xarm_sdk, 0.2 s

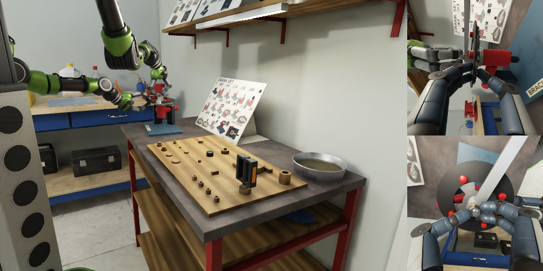R 669 -93 1030, 1 -1 -100, -84 55 -1, 15, tips 0 -16 128, 12 16 130, -12 16 131. L 623 -44 1005, 80 -59 -9, -7 5 -100, 4, tips 0 10 145, 12 -11 146, -12 -11 146. Base. Camera -504 -705 1223, 91 29 -30, 31 -95 1
right.set_servo_cartesian([669.1, -93.0, 1030.1, -179.3, -0.3, -123.0])
right.set_gripper_position(98)
right.move_thumb(0.0, -15.7, 128.3)
right.move_index(11.5, 15.8, 130.1)
right.move_middle(-11.5, 16.0, 130.6)
left.set_servo_cartesian([622.8, -43.9, 1004.8, -94.9, 0.1, -126.7])
left.set_gripper_position(25)
left.move_thumb(0.0, 9.9, 145.2)
left.move_index(11.5, -10.9, 145.7)
left.move_middle(-11.5, -11.0, 145.7)
base.move(0.0, 0.0, 0.0)

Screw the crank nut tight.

right.set_servo_cartesian([670.0, -93.3, 1030.3, -178.6, 0.2, -93.5])
right.set_gripper_position(105)
right.move_thumb(0.0, -16.8, 128.3)
right.move_index(11.5, 16.0, 130.1)
right.move_middle(-11.5, 15.4, 130.4)
left.set_servo_cartesian([623.2, -43.6, 1004.9, -94.9, 0.1, -126.6])
left.set_gripper_position(0)
left.move_thumb(0.0, 0.0, 141.1)
left.move_index(11.5, -2.2, 142.0)
left.move_middle(-11.5, -2.6, 142.0)
base.move(-0.1, -0.1, 0.0)
